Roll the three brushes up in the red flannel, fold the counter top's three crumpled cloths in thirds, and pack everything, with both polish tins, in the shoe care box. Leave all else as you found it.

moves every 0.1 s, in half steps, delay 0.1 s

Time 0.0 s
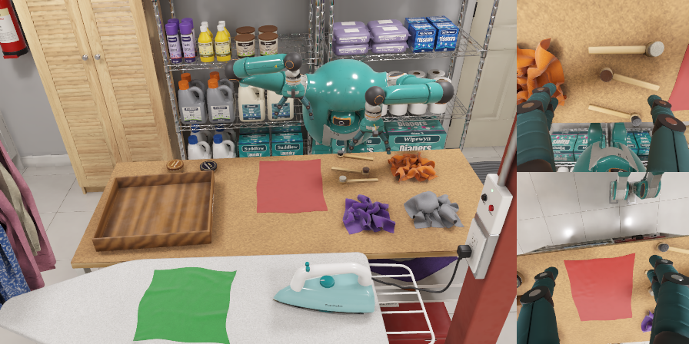C536 R521730664501600499600499492126t500425646i512574647m488574647e461695704 L592751626500600500400500509126t500575645i512426647m488426647e662705649

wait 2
L502500500 B500499500
L504500501 B501498500
L506500501 B501497500
L506500501 B501496500
L509500502 B501495501
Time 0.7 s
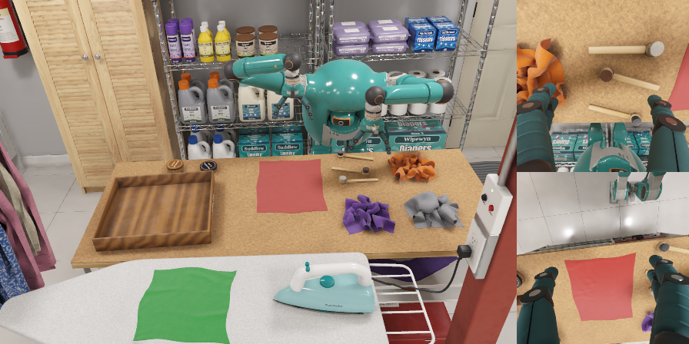C536 R520730664501600499600499492126t500425646i512574647m488574647e459695704 L592751626500600500400500509126t500575645i512426647m488426647e662705649

L511500504 B501494501
L513500501 B502493501
L515500503 B502493500
L517500503 B502492500
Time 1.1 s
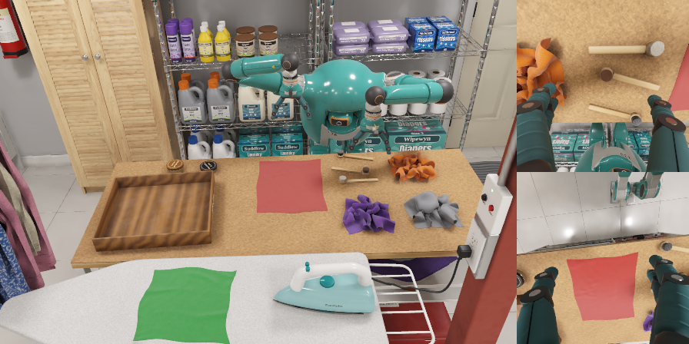C536 R518730664501600499600499492126t500425646i512574647m488574647e457695703 L592751626500600500400500508126t500575645i512426647m488426647e662705650

L517500503 B503491501
L519500504 B503490501
L519502504500502500500 B503489501
L521500504 B503488501
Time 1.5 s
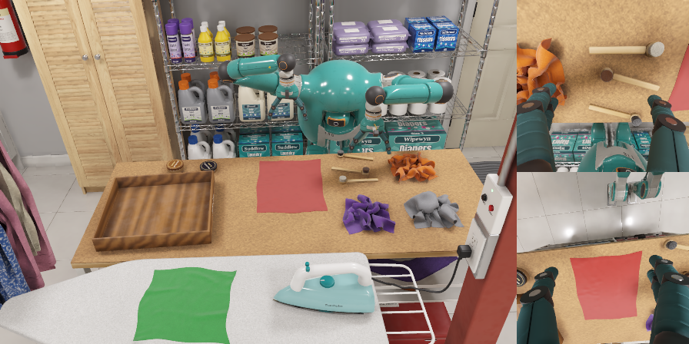C536 R514730662501600499600499492126t500425646i512574647m488574647e452695702 L592751626500600500400500508126t500575645i512426647m488426647e662705650

L523498503 B503488501
L524500505 B503487501
L526500505 B504487501
L526500505 B504486501
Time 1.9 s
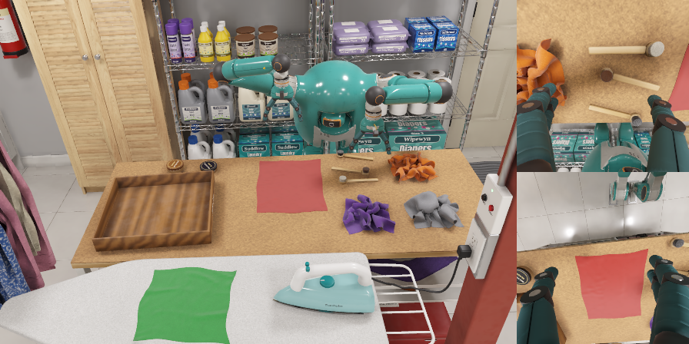C536 R508730661501600499600499493126t500425646i512574647m488574647e447695700 L592751626499600500400499509126t500575645i512426647m488426647e661706652

L527500504 B504485501
L528500506 B504485501
L528500506 B504485501
L529500504502502500500 B504485502
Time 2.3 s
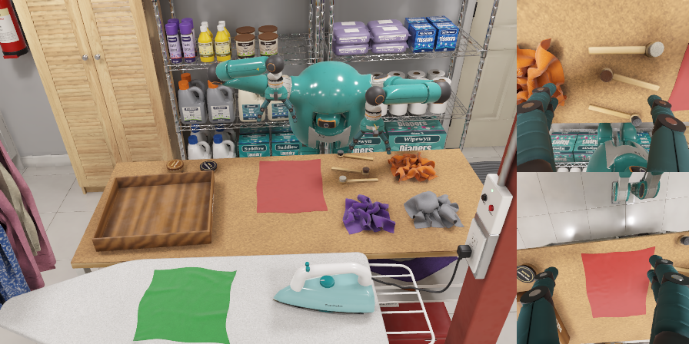C536 R501730660501600499600499493126t500425646i512574647m488574647e440695699 L592751626499600499400500508126t500575645i512426647m488426647e661706653

L530500506 B504484502
L530500506 B504484501
L530500506 B504483501
L532500506 B504483501
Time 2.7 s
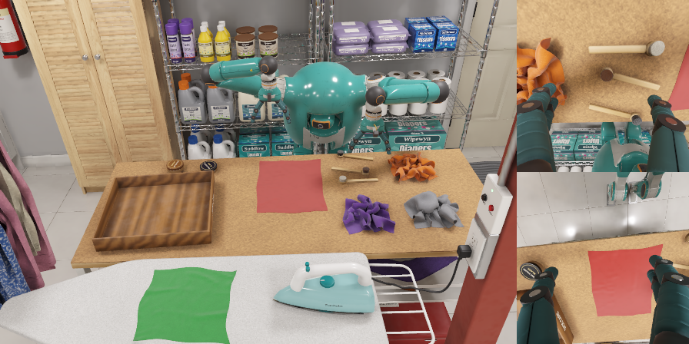C536 R494730658501600499600499494126t500425646i512574647m488574647e433695697 L592751626500600500400500509126t500575645i512426647m488426647e659707656

L532500506e527496521 B505484502
L532500506 B505484502
L531500504500502500500 B504483501
L530500506 B504483501
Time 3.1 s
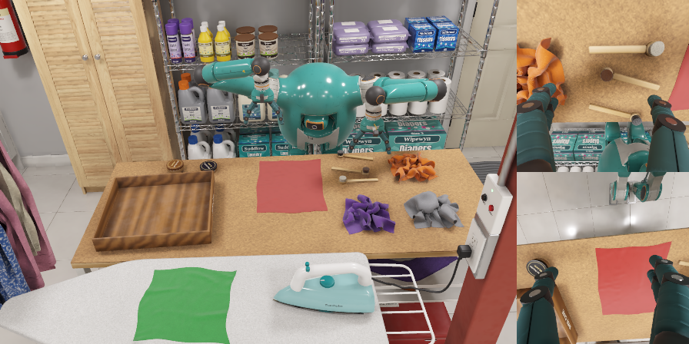C536 R489730656501600499600499494126t500425646i512574647m488574647e426695695 L592751626500600500400500508126t500575645i512426647m488426647e658707659

L530498508 B504484501
L532500506 B505484502
L531502504 B505484501
L527500504 B504485501
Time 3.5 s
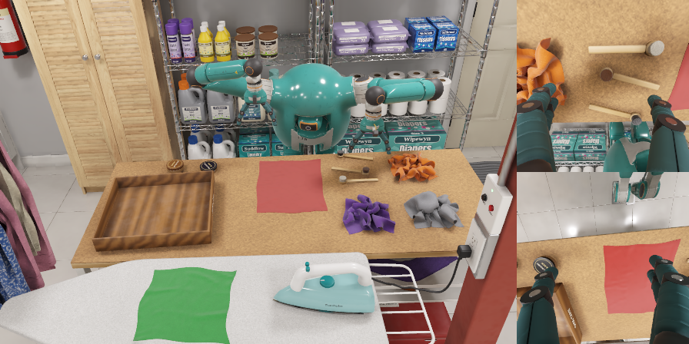C536 R482730655501600499600499494126t500425646i512574647m488574647e419695693 L592751626499600500400499509126t500575645i512426647m488426647e656707662

L526500507 B504485501
L528500506 B504485502
L527500504500502500500 B503486501
L526500505 B503487501
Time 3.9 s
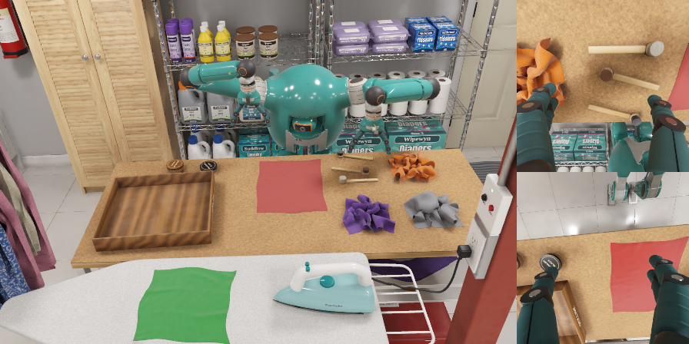C536 R474730653501600499600499495126t500425646i512574647m488574647e413695691 L592751626500600500400500509126t500575645i512426647m488426647e654708666

L526500505 B504487501
L525500503 B504487501
L521500504 B503488501
L519500504 B503489501
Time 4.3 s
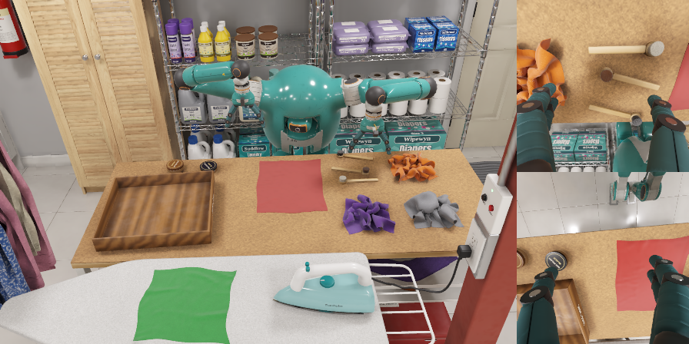C536 R469730651501600499600499495126t500425646i512574647m488574647e407695689 L591751626500600500400500509126t500575645i512426647m488426647e651708668

L519500504 B503490501
L519500502 B502491501
L517500503 B502491501
L515500505 B502492500
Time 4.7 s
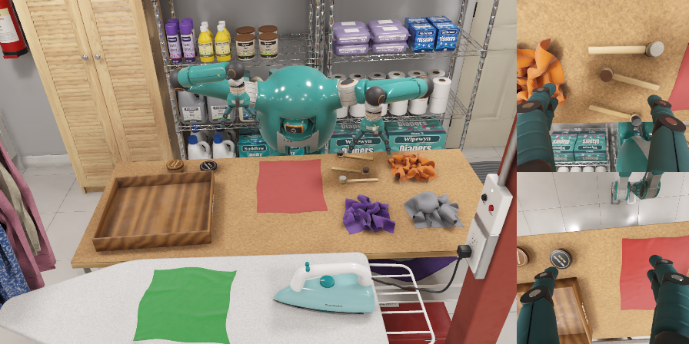C536 R465730650501600499600499495126t500425646i512574647m488574647e403695688 L592751626500600500400500509126t500575645i512426647m488426647e650709671

L513500503 B502493500
L511500502 B502494501
L510500500 B501495501
L508500500 B501496500
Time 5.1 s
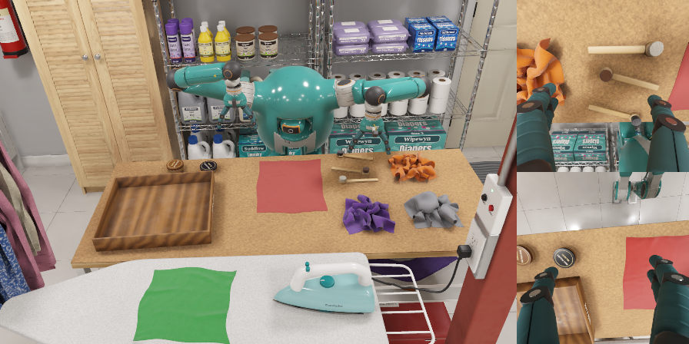C536 R463730650501600499600499496126t500425646i512574647m488574647e401695687 L591751626500600500400500509126t500575645i512426647m488426647e648709672

L507500503 B501497500
L504500501 B501498500
hold
L502500500
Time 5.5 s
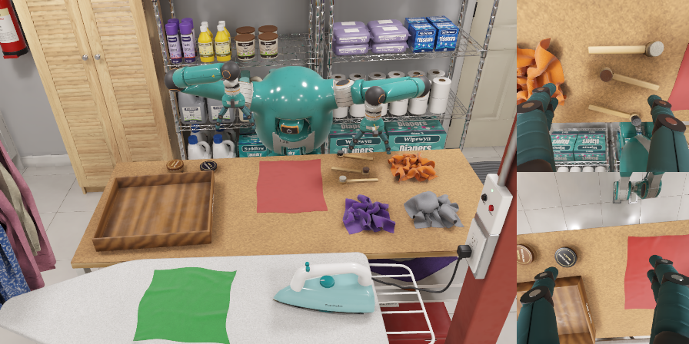C536 R461730649501600499600499496126t500425646i512574647m488574647e400695687 L591751626500600500400500509126t500575645i512426647m488426647e648709673

hold
hold
hold
L493504495500488500500t500494500i500506500m500506500
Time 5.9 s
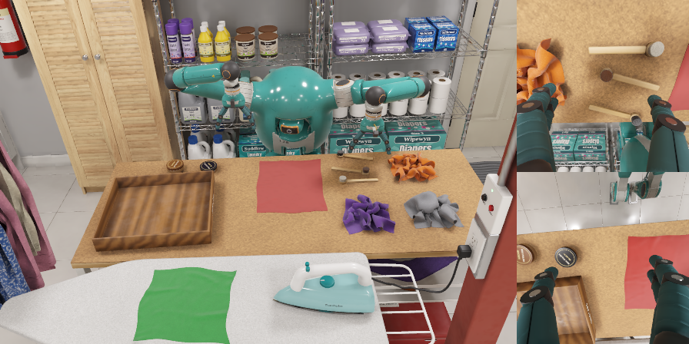C536 R462730649501600499600499496126t500425646i512574647m488574647e400695687 L592751626500600500400500509126t500575645i512426647m488426647e648709673

L484506491500474500500t500488500i500512500m500512500
L481508490500468500500t500488500i500512500m500512500
L481508490500470500500t500490500i500511500m500511500
L481508490500470500500t500493500i500511500m500511500
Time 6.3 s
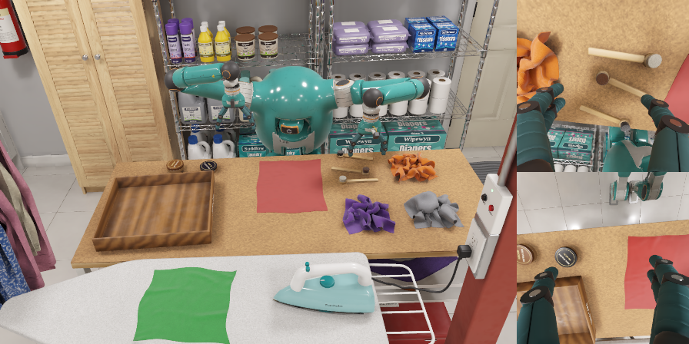C536 R461730649501600499600499496126t500425646i512574647m488574647e400694687 L588753623499600500401500488106t500562646i512439647m488439647e646709669

L483508489500470500500t500495500i500511500m500511500
L483508489500470500500t500495500i500511500m500511500
L483508489500470500500t500494500i500511500m500511500
L481508490500470500500t500493500i500511500m500511500
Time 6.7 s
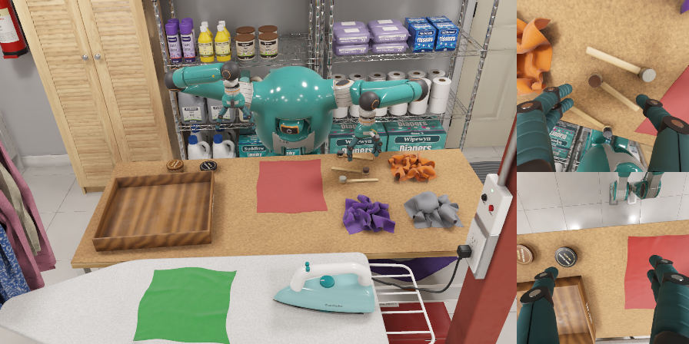C536 R462730650501600499600499496126t500425646i512574647m488574647e400694687 L584755621500600500407500462084t500555646i512453647m488453647e643710666

L481508490500470500500t500492500i500511500m500511500
L481506490500470500500t500491500i500505500m500505500
L481506490500468500500t500491500i500505500m500505500
L483508489500468498500t500491500i500504500m500504500e485494485
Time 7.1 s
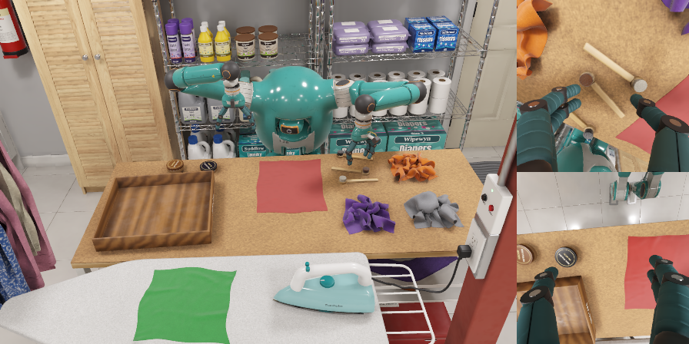C536 R462730650501600499600499496126t500425646i512574647m488574647e400694687 L580756619500600500419500441066t500545646i512461647m488461647e640710662

L483508489500470498500t500491500e485492487
L481506490498470500500t500499499i500504499m500504499
L481508490498470500500t500492499i500509499m500509499
L483508489500470500500t500498500i500502500m500502500
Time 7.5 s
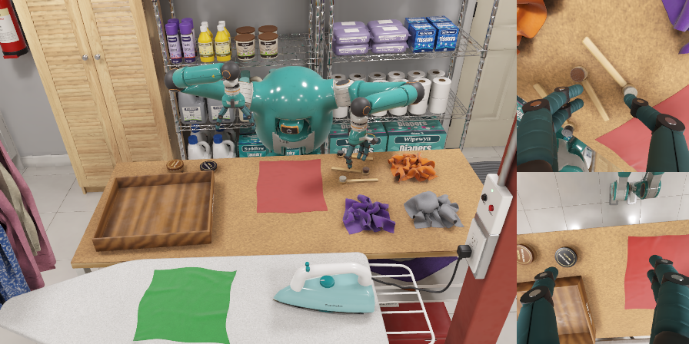C536 R462730650501600499600499496126t500425646i512574647m488574647e400695687 L576758616500600500432500426057t500540645i512466646m488466646e637709659

L481508490500470500500t500491499i500505500m500505500
L481508490500470500500t500500501i500496500m500496500
L483508489500470500500t500501500
L483508489500470500500i500496500m500496500
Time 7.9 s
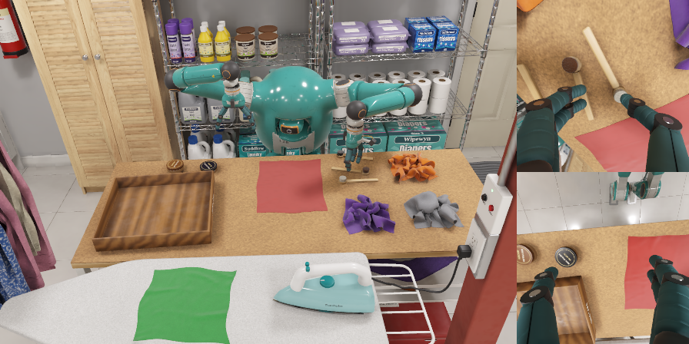C536 R462730650501600499600499496126t500425646i512574647m488574647e400695687 L572760614500600500451500413052t500535646i512467646m488467646e634710656

L481508490500470500500
L481508490500470500500
L481508490500470500500
L481508490500470500500
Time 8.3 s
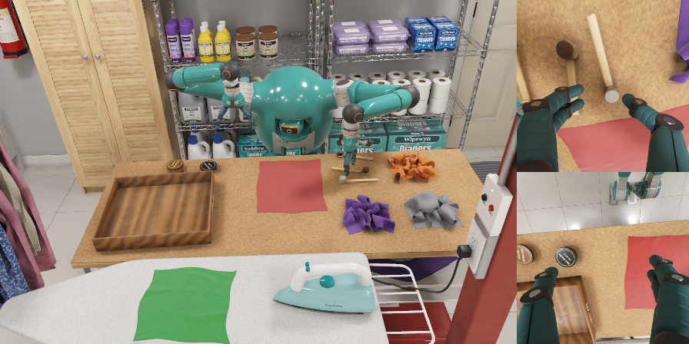C536 R462730650501600499600499496126t500425646i512574647m488574647e400695687 L568762612500600500475500403055t500537646i512465646m488465646e631710652

L483506489500470500500
L483506489498470500500e486494491
L483508489498472500500
L489504494500482500500
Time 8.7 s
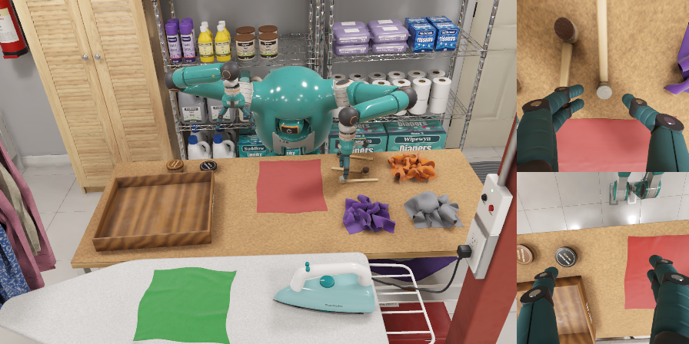C536 R462730650501600499600499496126t500425646i512574647m488574647e400694687 L565763609500600500495500400055t500537646i512465646m488465646e628710650

L496502499
hold
hold
L500510500t500495500i500505500m500505500
L498520500
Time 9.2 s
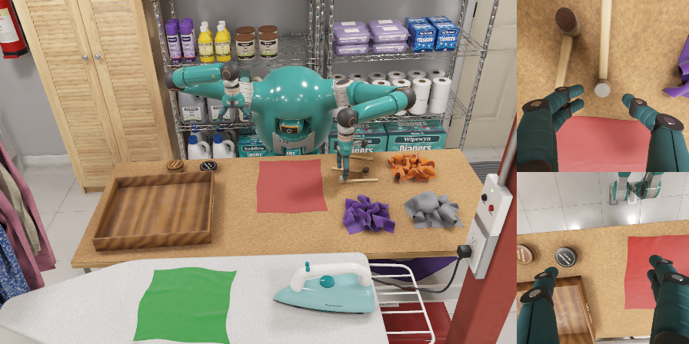C536 R462730650501600499600499496126t500425646i512574647m488574647e400694687 L564763609500600500497500400055t500537646i512465646m488465646e627710650

L498524500t500495500
L498522498
L498522498t500499500i500500501m500500501
L498522500t500499500i500501500m500501500
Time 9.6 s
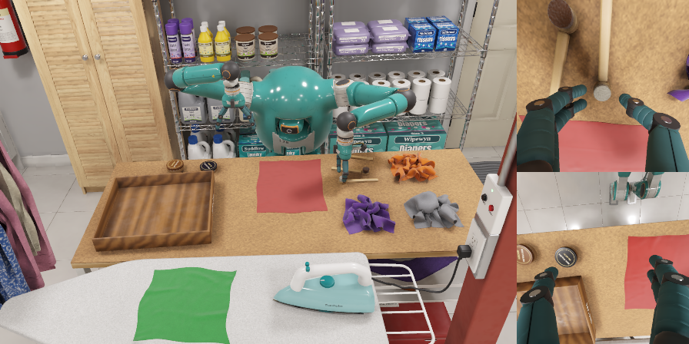C536 R462730650501600499600499496126t500425646i512574647m488574647e400694687 L564768609500600500497500400045t500532646i512469646m488469646e627712649

L500524500
L500522498
L498514498
L498504500
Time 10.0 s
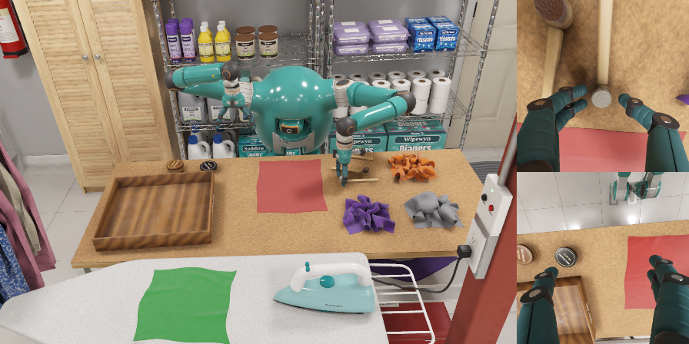C536 R462730649501600499600499496126t500425646i512574647m488574647e400694687 L563773609500600500497500400044t500531646i512470647m488470647e627714648

hold
Lt500496500i500504500m500504500
Lt500495500i500505500m500505500
Lt500495500
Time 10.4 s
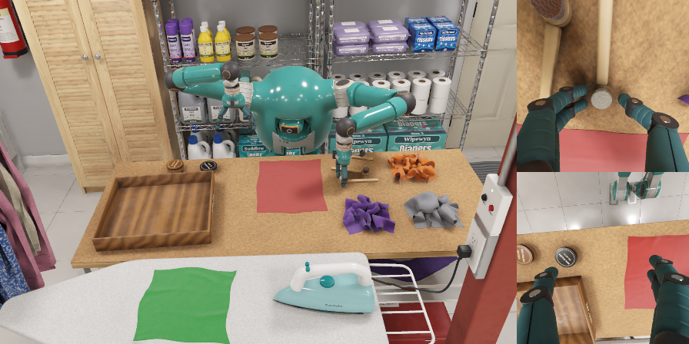C536 R462730649501600499600499496126t500425646i512574647m488574647e400694687 L563773609500600500497500400039t500529646i512472646m488472646e627714648

Lt500495500i500505500m500505500
Lt500495500i500505500m500505500
Lt500495500i500505500m500505500
Lt500495500i500505500m500505500
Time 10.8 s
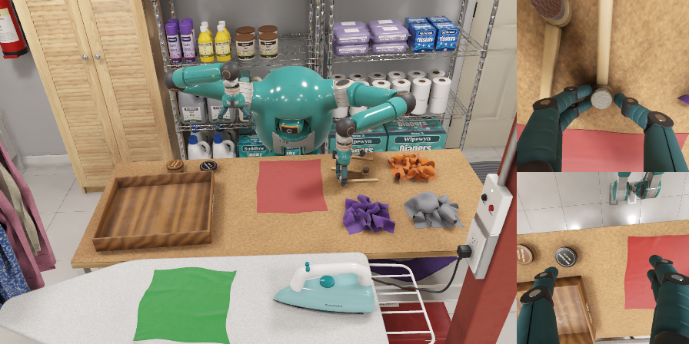C536 R462730649501600499600499496126t500425646i512574647m488574647e400694687 L563773609500600500497500400026t500522646i512478647m488479646e627714648

Lt500495500i500505500m500505500
Lt500499500i500501500m500505500
Li500499500m500505500
Lm500505500
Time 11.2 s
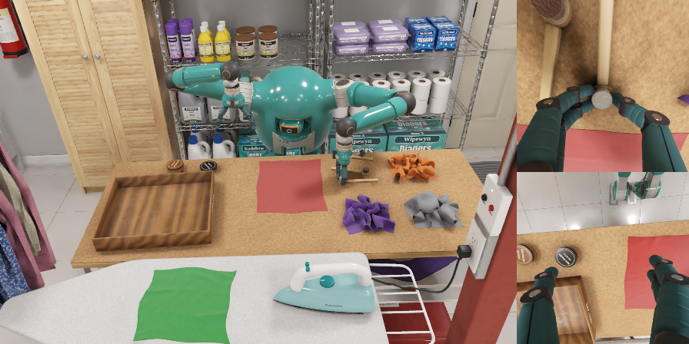C536 R462730650501600499600499496126t500425646i512574647m488574647e400694687 L563773609500600500497500400023t500521646i512478647m488483647e627714648

Lt500496499i500504499m500501500
Lt500491497i500507498m500503498
hold
Lm500504498
Lt500495498m500502499
Li500505499
Lt500495499
hold
L500498500
L498480500
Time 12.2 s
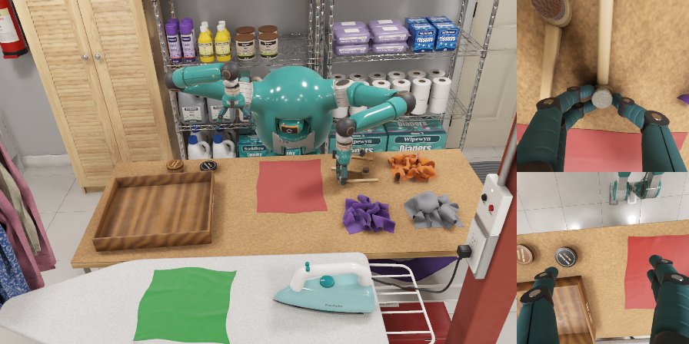C536 R461730650501600499600499496126t500425646i512574647m488574647e400694687 L563773609500600500497500400019t500519645i512480647m488485646e627714648

L494462501
L490458502t500495498i500506498m500503499
L486468503
L476480503t500493498i500507498m500504499
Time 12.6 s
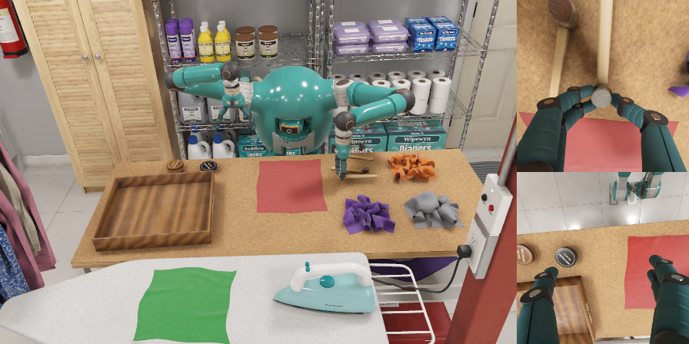C536 R462730650501600499600499496126t500425646i512574647m488574647e400694687 L561765610500600500497500400018t500518645i512481647m488485645e625711648

L466492505e475486489
L454496506t500492497i500508497m500505499e468488484
L442496508500502500500t500491496i500509497m500506498
L430498508
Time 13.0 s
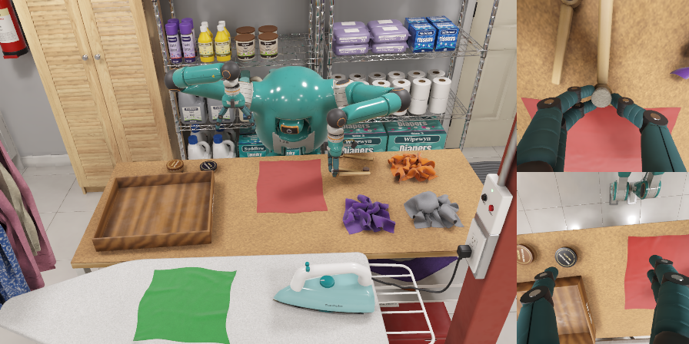C536 R462730650501600499600499496126t500425646i512574647m488574647e400694687 L550764611500600500496500400017t500517645i512481646m488485646e618709644

L422500510
L417498511
L413498512
L411498513
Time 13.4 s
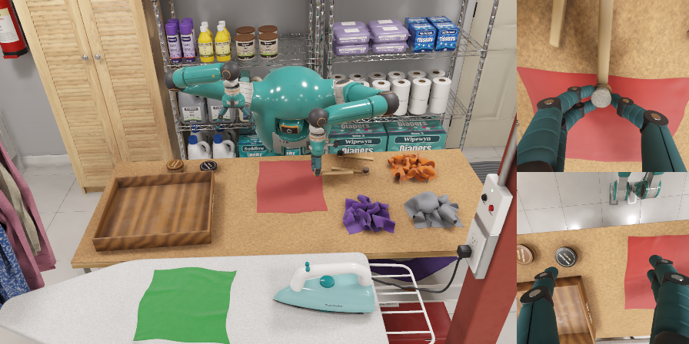C536 R462730649501600499600499496126t500425646i512574647m488574647e400694687 L531763614500600500496500400017t500517645i512481646m488485646e604709638

L413498512498502500500
L417500511
L423500512e429494492
L433498510e436492497
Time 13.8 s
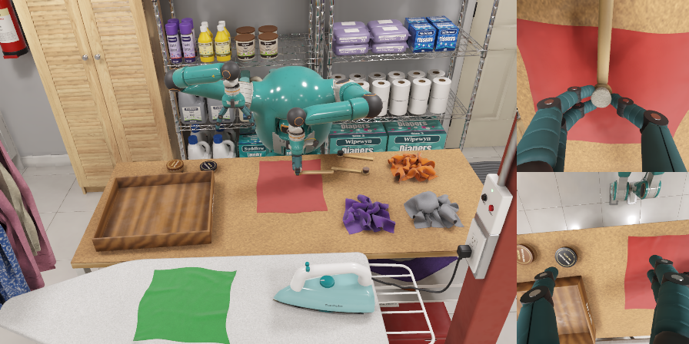C536 R462730649501600499600499496126t500425646i512574647m488574647e400694687 L515763616501600500496500400017t500517645i512481646m488485646e587708635

L440500508500502502500
L450502506
L456504505
L462508506
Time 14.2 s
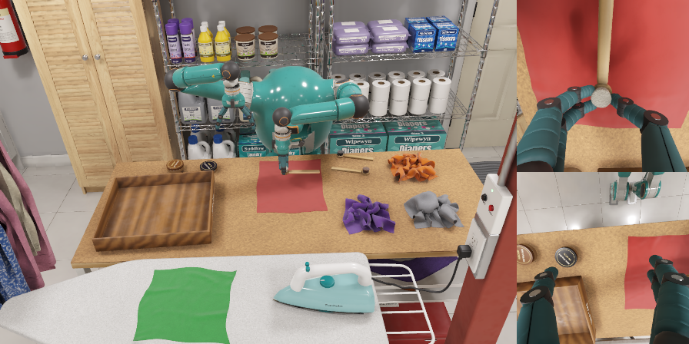C536 R462730649501600499600499496126t500425646i512574647m488574647e400694687 L504764618500600500495500400017t500517645i512481646m488485646e577708635

L464512505
L468516505
L470518504t500491497i500510497m500506498
L474518503
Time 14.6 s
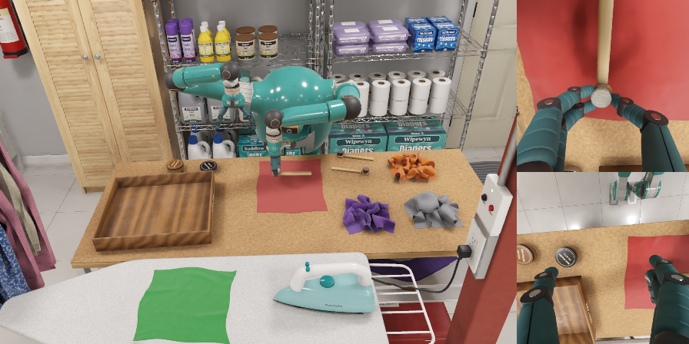C536 R462730649501600499600499496126t500425646i512574647m488574647e400694687 L496767619500600500495500400017t500517645i512481646m488485646e570710635

L478518503500502500500
L486512503
hold
hold
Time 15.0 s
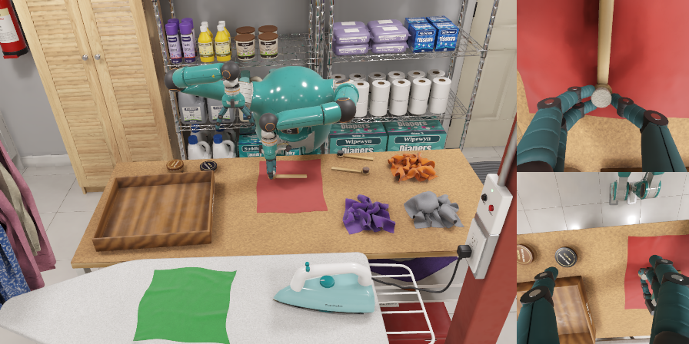C536 R462730649501600499600499496126t500425646i512574647m488574647e400694687 L493769619500600500494500400017t500517645i512481646m488485646e567712636

hold
L500506500
L500512500
L500516500
L500514500500502500500
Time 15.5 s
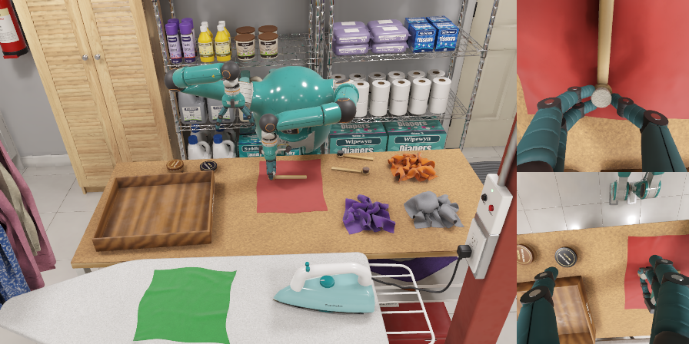C536 R462730649501600499600499496126t500425646i512574647m488574647e400694687 L493771619500600500494500400017t500517645i512481646m488485646e567713635

L500508500
hold
L500502500
hold
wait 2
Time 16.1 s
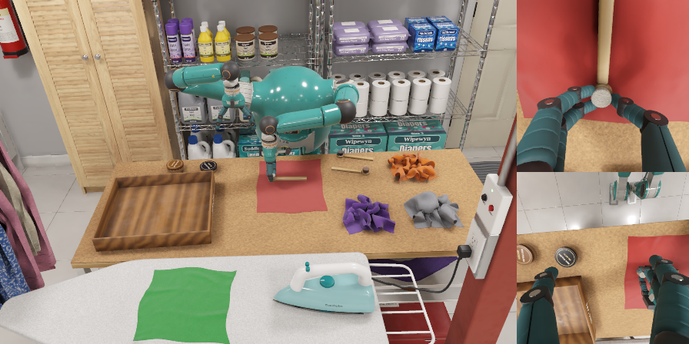C536 R462730650501600499600499496126t500425646i512574647m488574647e400694687 L493773619500600500493500400017t500517645i512481646m488485646e567713635

Lt500496498i500505498m500503499
Lt500499500i500501500m500500501
Lt500502500i500498500m500498500
Lt500503500i500497500m500497500
Lt500504500i500496500m500495500
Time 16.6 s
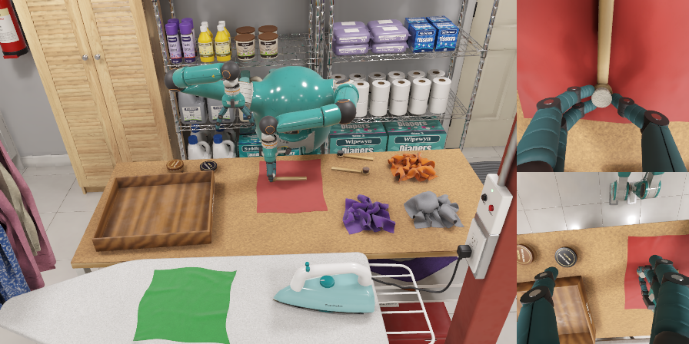C536 R462730650501600499600499496126t500425646i512574647m488574647e400694687 L493773619500600500493500400021t500520645i512479646m488484646e567713635

Lt500508500i500492500m500490500
Lt500511500i500489500m500487500
Li500492500m500489500
Lt500506500
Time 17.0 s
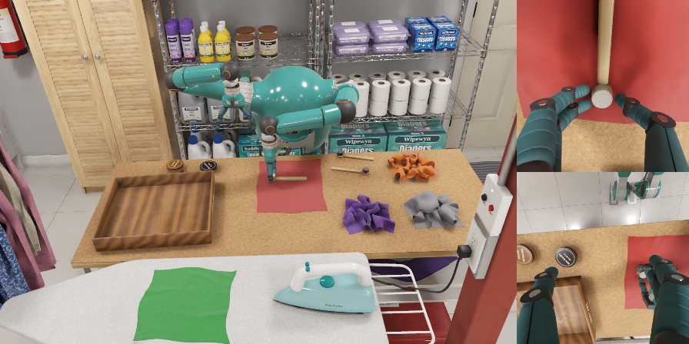C536 R462730650501600499600499496126t500425646i512574647m488574647e400694687 L493773619500600500493500400043t500530645i512469647m488471646e567713635

Li500499500
L500490500
L500474500
L500462500
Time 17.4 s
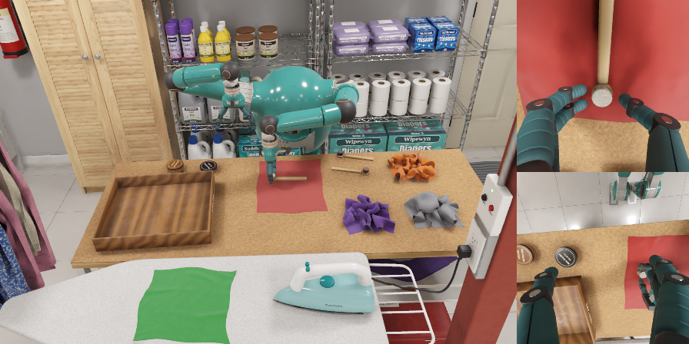C536 R462730649501600499600499496126t500425646i512574647m488574647e400694687 L493769619500600500493500400045t500532645i512469647m488470646e567712635

L500458500
L500468500
L500486500
hold
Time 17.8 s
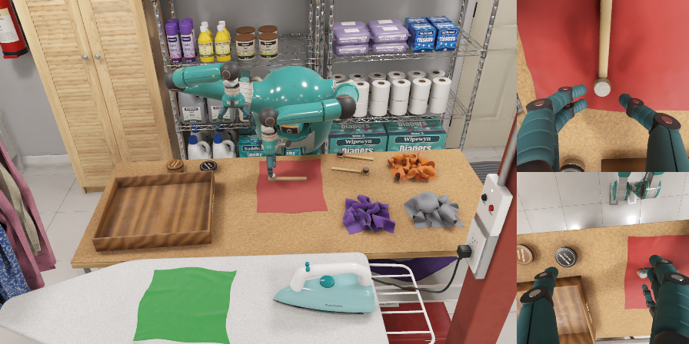C536 R462730650501600499600499496126t500425646i512574647m488574647e400694687 L493764619500600500493500400045t500532645i512469647m488470646e566709636

hold
L535492501500502500500
L570486502500504500500
L586484500500506500500
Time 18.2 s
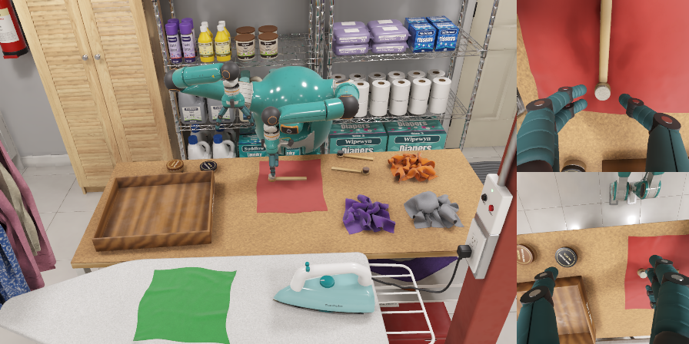C536 R462730649501600499600499496126t500425646i512574647m488574647e400694687 L503762619500600500491500400045t500532645i512469647m488470646e574708636

L584486501500506500500
L582488501500506500500
L580490504502506498500
L580492504502504498500e572492513
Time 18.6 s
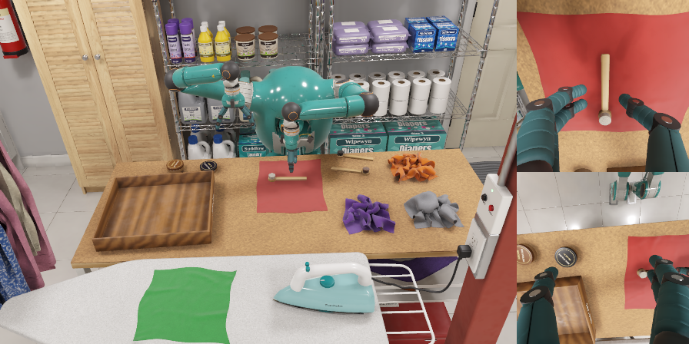C536 R462730649501600499600499496126t500425646i512574647m488574647e400695687 L521759620500600500486500401045t500532645i512469647m488470646e592707636

L580492502500504500500e575490519
L580494502500506500500
L580498502502506500500
L580500502502506500500
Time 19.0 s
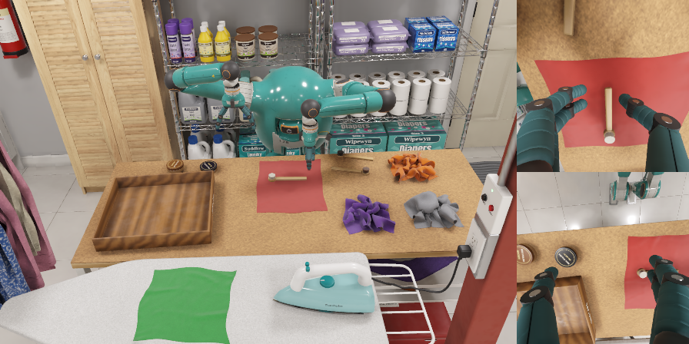C536 R462730650501600499600499496126t500425646i512574647m488574647e400694687 L539758620500600500483500402045t500532645i512469647m488470646e609706641

L578500502500506500500
L578502504500506498500
L578504504502504498500
L578504502502504500500
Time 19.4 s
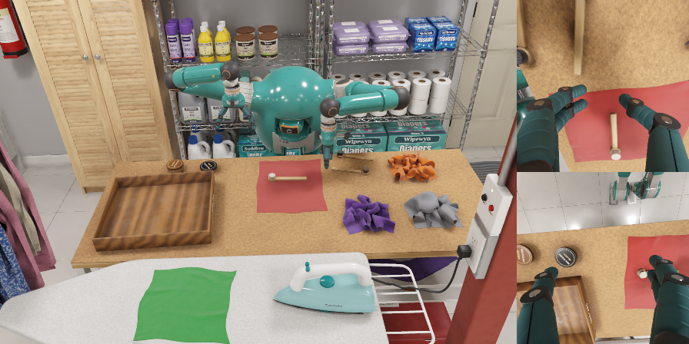C536 R462730650501600499600499496126t500425646i512574647m488574647e400694687 L554759621500600500479500402045t500532645i512469647m488470646e623708648

L578506502500506500500
L578508502500506500500
L577510504500506500500e553502548
L576510502500506500500
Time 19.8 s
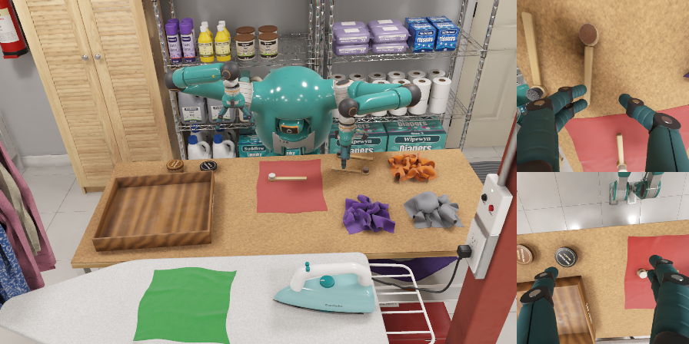C536 R462730649501600499600499496126t500425646i512574647m488574647e400695687 L573761621499600500474500403045t500532645i512469647m488470646e636709658

L576512502500506498500
L576514502502504498500
L570514504502504500500
L544510503
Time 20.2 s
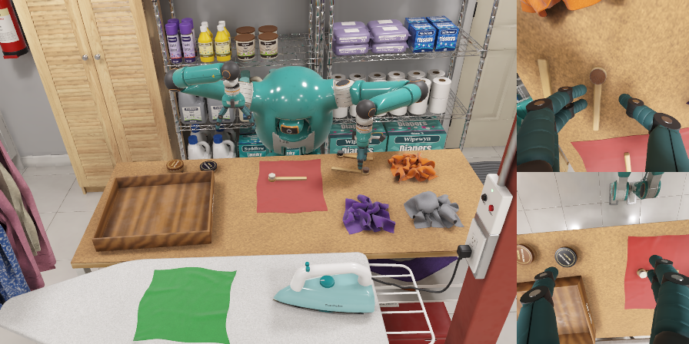C536 R462730649501600499600499496126t500425646i512574647m488574647e400695687 L587763622500600500471500404045t500532645i512469647m488470646e646711668

L515502501
hold
hold
L502514500
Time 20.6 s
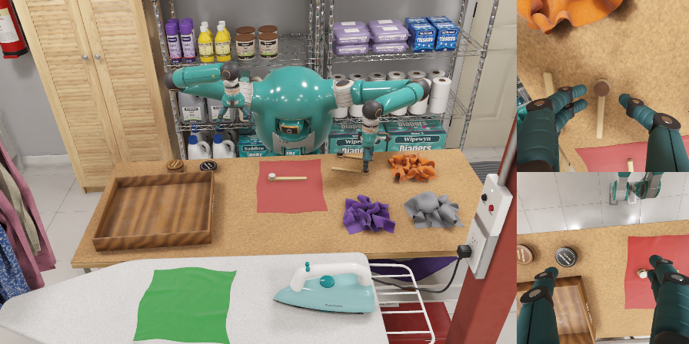C536 R461730649501600499600499496126t500425646i512574647m488574647e400695687 L589764622500600500471500404045t500532645i512469647m488470646e646711670

L506526501
L507530503
L507528503
L506528501
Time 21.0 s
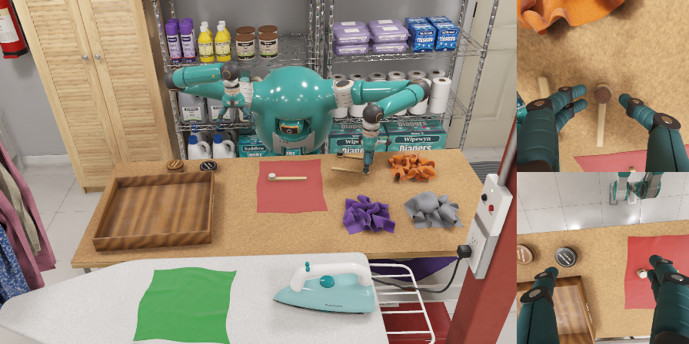C536 R462730649501600499600499496126t500425646i512574647m488574647e400695687 L590769622500600500471500404045t500532645i512469647m488470646e648713671

L504528501
L502518502
hold
hold
